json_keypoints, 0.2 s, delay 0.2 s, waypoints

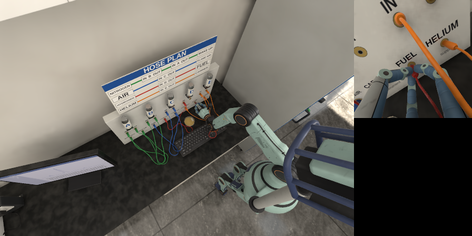R 680 61 72, 96 -11 -24, -26 -43 -87, 6, tips 0 -8 143, 12 3 145, -13 4 145. Base. Camera 169 609 1216, 38 -26 -89, -54 -84 1
{"arm": {"points": [564.0, 74.9, 100.0, 683.3, 66.9, 83.0, 676.3, 55.6, 60.0], "thumb": [0.0, -8.0, 143.0], "index": [12.1, 3.4, 144.8], "middle": [-12.6, 3.6, 144.8]}, "base": [0.0, 0.0, 0.000]}

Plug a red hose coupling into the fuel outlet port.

{"arm": {"points": [569.3, 74.2, 99.2, 687.8, 64.8, 79.5, 682.5, 56.3, 62.2], "thumb": [0.0, -0.7, 139.0], "index": [-6.2, -3.6, 134.3], "middle": [5.7, -3.3, 134.6]}, "base": [0.1, -0.3, 0.000]}
